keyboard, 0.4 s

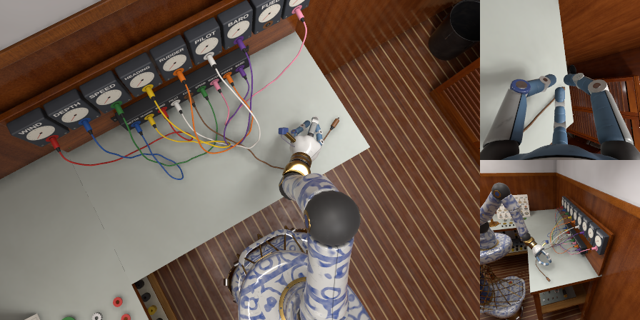R 219 1086 308, 32 48 82, 89 -45 -9, 16, tips 0 -16 146, 14 8 146, -14 8 146. Base. Camera 2018, 0 98 18, 100 0 0

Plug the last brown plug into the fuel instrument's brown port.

> d38 f35 s26 k5 e11 j3
